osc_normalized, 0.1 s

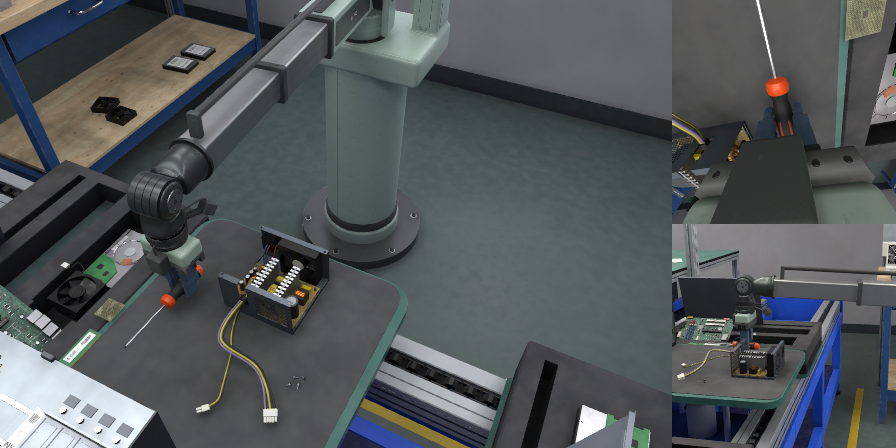R 1030 103 60, 1 0 -100, -2 -100 0, 26. Camera 1458 640 855, -62 -32 -72, -46 89 -1

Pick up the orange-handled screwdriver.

[-0.160, -0.020, 0.002, -0.001, -0.002, 0.037, 0.99]
